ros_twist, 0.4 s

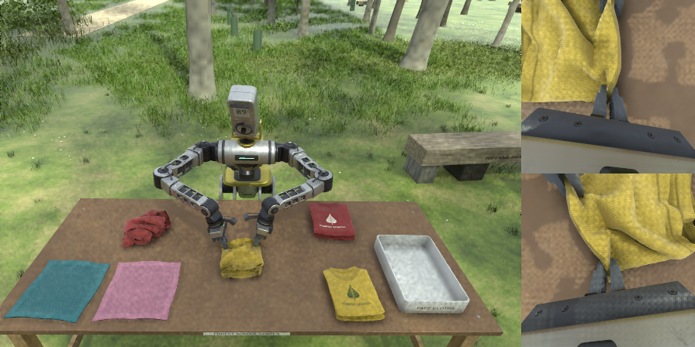R 502 -81 760, 8 30 -95, 100 -8 6, 8. L 486 50 760, 7 -29 -96, -99 6 -9, 7. Base. Camera 1523 35 1803, -84 2 -54, 1 100 2

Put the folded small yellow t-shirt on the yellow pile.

right_twist: {linear: {x: 0.013, y: -0.001, z: 0.096}, angular: {x: -0.01, y: 0.02, z: 0.02}}
right_gripper: {position: 0.006}
left_twist: {linear: {x: 0.017, y: 0.002, z: 0.092}, angular: {x: -0.03, y: 0.01, z: 0.02}}
left_gripper: {position: 0.005}
cmd_vel: {linear: {x: 0.000, y: 0.000}, angular: {z: 0.000}}
